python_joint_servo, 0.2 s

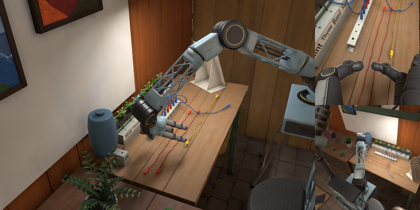R joints -30 59 20 73 134 -81 48, 701 376 897, 8 -59 -80, -96 -25 9, 20, tips 0 -23 157, 30 124 157, 0 20 160, -30 124 157. Torso joints 508. Base. Camera 168 1403 1750, 40 -76 -51, -90 -44 -3
arm.servo_j([-0.518, 1.023, 0.350, 1.281, 2.337, -1.415, 0.845])
arm.gripper.move(0.020)
arm.move_thumb(0.000, -0.023, 0.157)
arm.move_index(0.030, 0.124, 0.157)
arm.move_middle(0.000, 0.020, 0.160)
arm.move_ring(-0.030, 0.124, 0.157)
torso.move(0.508)
base.move(0.000, 0.000, 0.000)

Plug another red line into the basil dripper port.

arm.servo_j([-0.463, 1.047, 0.427, 1.195, 2.495, -1.365, 0.859])
arm.gripper.move(0.019)
arm.move_index(0.030, 0.125, 0.157)
